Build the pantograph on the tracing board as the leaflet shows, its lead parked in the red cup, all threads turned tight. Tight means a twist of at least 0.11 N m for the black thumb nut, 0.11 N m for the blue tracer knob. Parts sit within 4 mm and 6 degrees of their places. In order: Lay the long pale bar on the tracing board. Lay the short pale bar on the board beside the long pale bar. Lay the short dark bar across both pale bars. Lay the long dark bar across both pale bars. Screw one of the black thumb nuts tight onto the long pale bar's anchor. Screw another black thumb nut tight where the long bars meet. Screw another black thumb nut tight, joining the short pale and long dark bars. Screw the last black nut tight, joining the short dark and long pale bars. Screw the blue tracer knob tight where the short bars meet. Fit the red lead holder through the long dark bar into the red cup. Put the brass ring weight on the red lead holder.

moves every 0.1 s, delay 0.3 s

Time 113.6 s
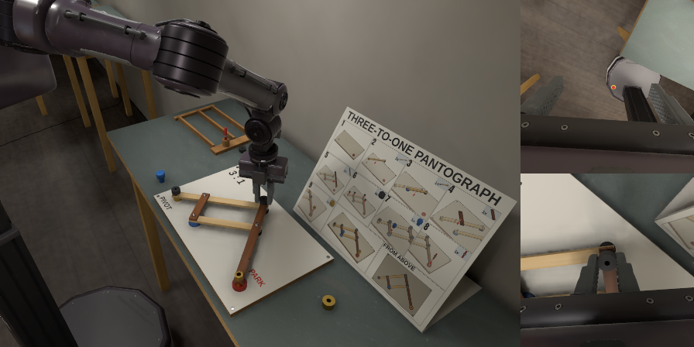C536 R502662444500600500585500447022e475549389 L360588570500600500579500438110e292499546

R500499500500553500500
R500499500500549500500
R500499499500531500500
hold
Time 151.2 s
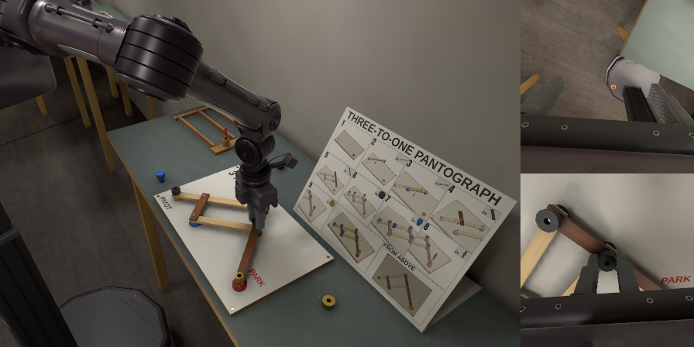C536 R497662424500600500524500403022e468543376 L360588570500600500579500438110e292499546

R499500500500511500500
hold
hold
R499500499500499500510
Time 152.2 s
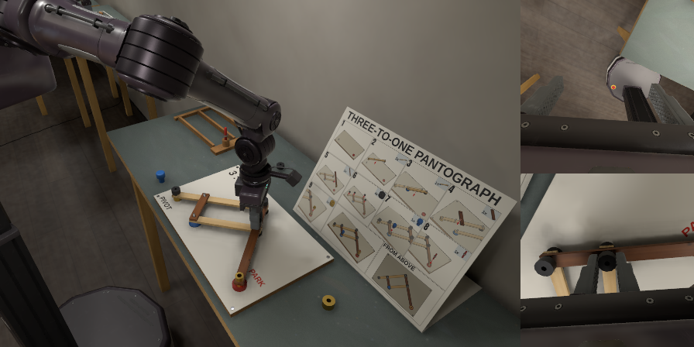C536 R498662423500600500477500403032e468543376 L360588570500600500579500438110e292499546

R499498500501478500500
R499499500501458500500
R498499499500449499500
R498499500500448499500
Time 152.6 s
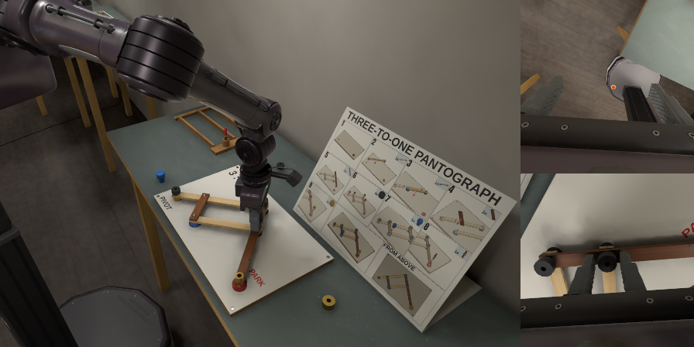C536 R498662424500600500483500401032e468543376 L361588570500600500579500438110e292499546

R499499500500448500500
R499499500500448500500
R499499500500447500500
R499499500499447500500
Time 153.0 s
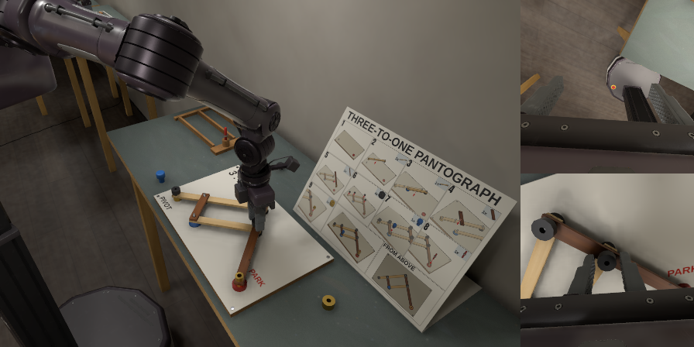C536 R498662424500600500563500423032e468543376 L360587570500600500579500438110e292499546

R498499500499448500500
R499499499500448500500
R499499499500447500500
R499499499500448500500
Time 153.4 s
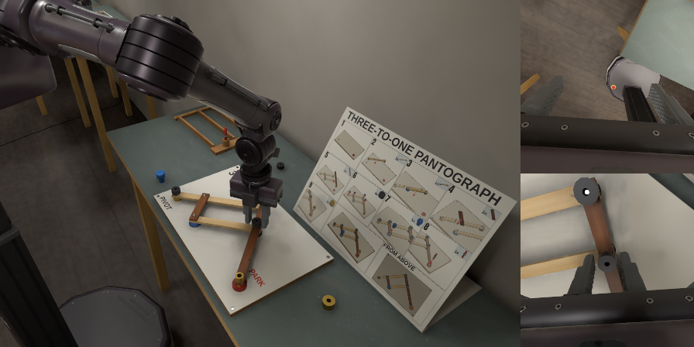C536 R497662424500600499600500491032e468543376 L361588570500600500579500438110e292499546

R498499500500448500500
R499499500500447500500
R499499500500447500500
R499499500500448500500
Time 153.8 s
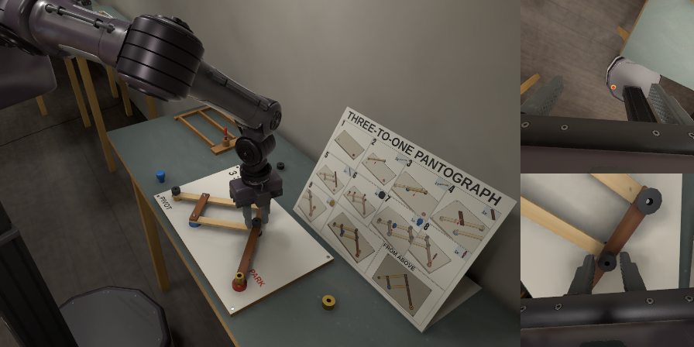C536 R498662423500600499582501557032e468543376 L360588570500600500579500438110e292499546

R499499500500448500500
R499499499500448500500
R499499499500447500500
R499499500500447500500
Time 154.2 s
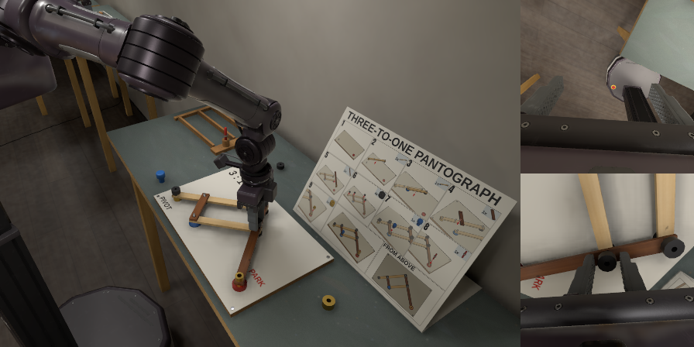C536 R498662424500600499517501599032e468543376 L361588570500600500579500438110e292499546

R498499500500448500500
R498499500500448500500
R499499499500448500500
R499499500500451501500
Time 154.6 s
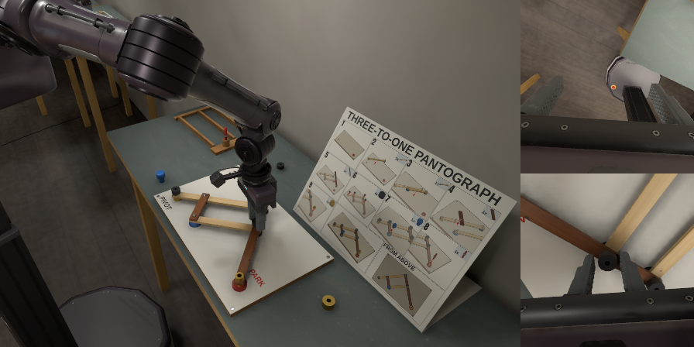C536 R498662424500600499434501575032e468543376 L361588570500600500579500438110e292499546

R499499500500470501500
R498499500500489500500
hold
R499499499500500500486
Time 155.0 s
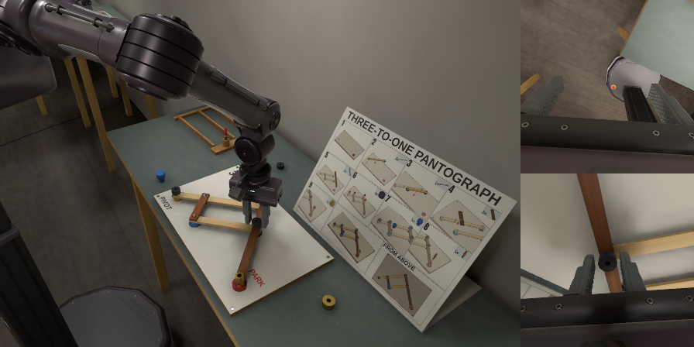C536 R498662424500600499402500519032e468543376 L360588570500600500579500438110e292499546

hold
hold
hold
hold
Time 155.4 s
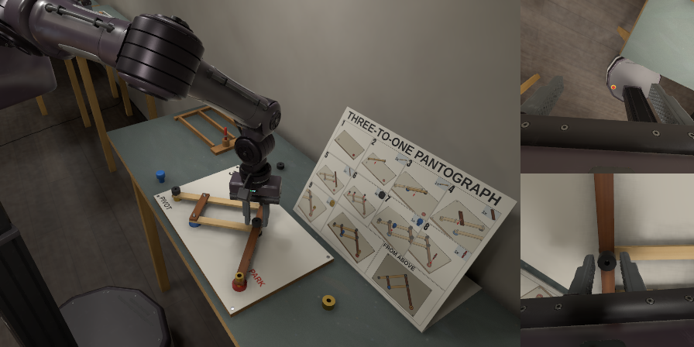C536 R498662423500600499401500517032e468543376 L360588570500600500579500438110e292499546

hold
R499499500500504499495
R499499500500522499500
R498499500500542500500
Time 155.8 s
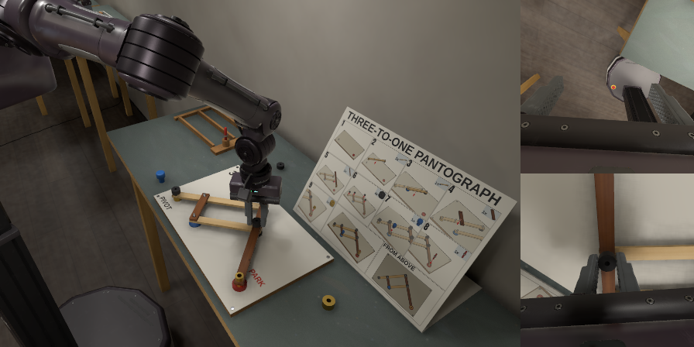C536 R498662423500600499402500517022e468543376 L360588570500600500579500438110e292499546

R498499500501551500500
R499499499500552499500
R499499499500552499500
R499499500500553500500
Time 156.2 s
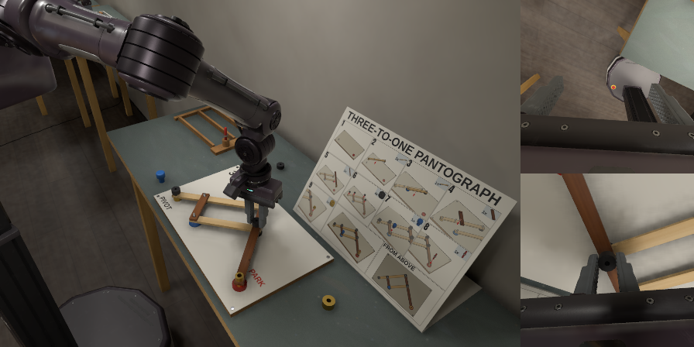C536 R497662424500600500424500564022e468543376 L361588570500600500579500438110e292499546

R499499500500553500500
R499499500500552499500
R499499500500552499500
R499499499500553500500
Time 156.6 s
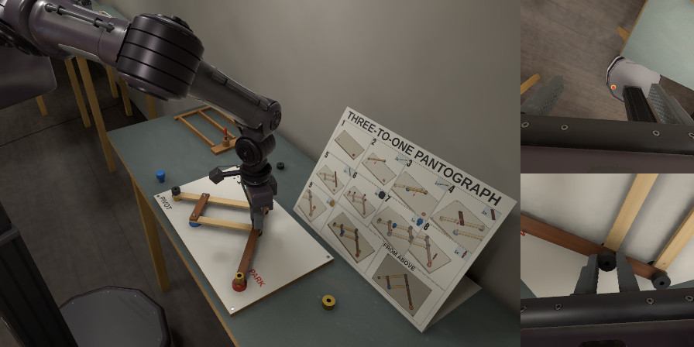C536 R498662424500600499492500600022e468543376 L361588570500600500579500438110e292499546

R499499499500553500500
R498499500500552500500
R498499500500552500500
R499499500500553500500
